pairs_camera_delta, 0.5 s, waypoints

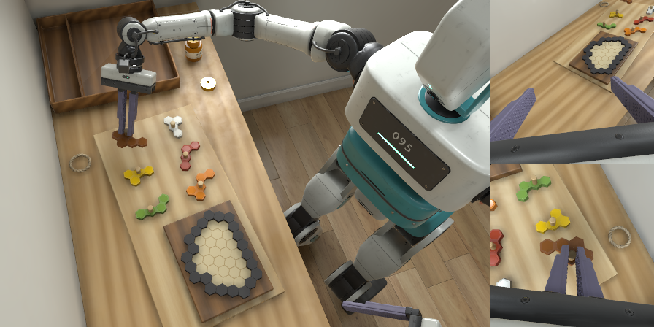R -320 -91 1166, -17 89 43, -98 -19 0, 13. L 180 331 803, -81 4 59, 34 -78 52, 128. Base. Camera 1083, 8 -49 -87

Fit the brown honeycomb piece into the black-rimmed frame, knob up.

R: position x=+68 y=+73 z=-45 rotation rx=-3.8 ry=+16.8 rz=+30.1 grip=-13 | L: position x=+0 y=+0 z=+0 | base forward=+0 left=+0 turn_left=+0.0
